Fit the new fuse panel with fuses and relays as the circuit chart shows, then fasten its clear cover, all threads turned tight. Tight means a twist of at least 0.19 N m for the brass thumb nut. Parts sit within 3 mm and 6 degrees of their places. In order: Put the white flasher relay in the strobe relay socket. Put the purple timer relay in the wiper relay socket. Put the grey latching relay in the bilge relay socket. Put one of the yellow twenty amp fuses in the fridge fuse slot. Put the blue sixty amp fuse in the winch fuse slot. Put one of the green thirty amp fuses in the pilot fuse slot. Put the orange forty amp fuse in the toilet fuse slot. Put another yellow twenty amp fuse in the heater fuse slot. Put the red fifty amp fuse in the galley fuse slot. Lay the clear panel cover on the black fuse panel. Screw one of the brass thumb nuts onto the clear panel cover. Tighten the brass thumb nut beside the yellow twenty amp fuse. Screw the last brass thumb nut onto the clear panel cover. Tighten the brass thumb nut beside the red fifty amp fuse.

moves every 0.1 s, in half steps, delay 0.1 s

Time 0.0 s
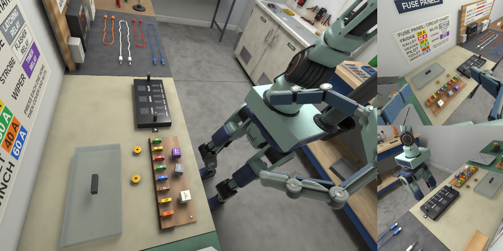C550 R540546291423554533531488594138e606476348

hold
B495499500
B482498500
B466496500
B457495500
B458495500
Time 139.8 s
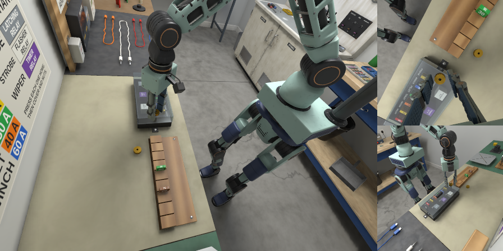C550 R496618360499600501460500408039e564502389

R502504500500394498500e490518533
R500504500498396498500
R496504500496396498500
R496504498496392500500
R498504498498392500500e490520535
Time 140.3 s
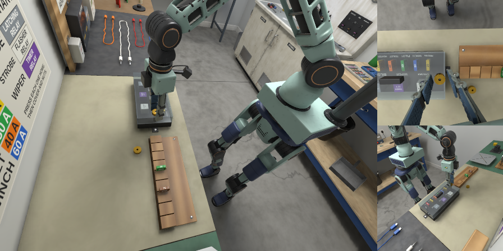C550 R496618360500600501555501417039e562506398

R500504500498394500500
R500504502498394498500
R500504500498394498500
R500504498498394498500e490526529
R500504500500394500500
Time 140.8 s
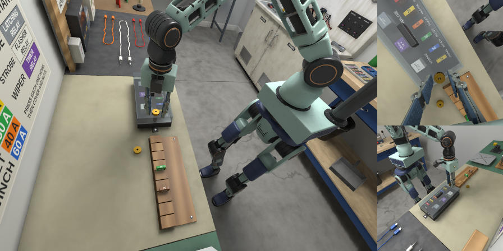C550 R496618360499600501600501501039e560511406

R500504500498398500500
R502502500500416498500e491524521
R500502500500440498500
R500502500500468500500
R500502498500488500500
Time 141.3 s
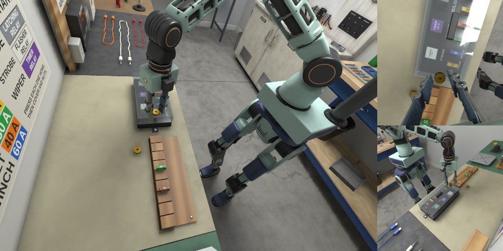C550 R496618360499600501572500569039e558517412

hold
R500502500500500500490
R500502500500502500490
R500502500500502498462
hold
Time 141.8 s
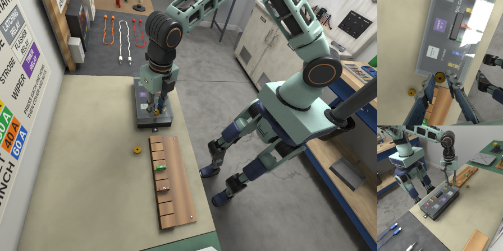C550 R496618360499600501571500571028e558517412

hold
hold
hold
hold
R500502500500506500500
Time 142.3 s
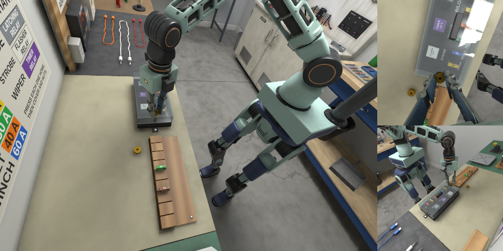C550 R496618360500600501571500571022e558517412

R500502500500532500500
R500502500502564500500
R500502500502584500500
R502502500502596502500e508480481
R502502500502600500500
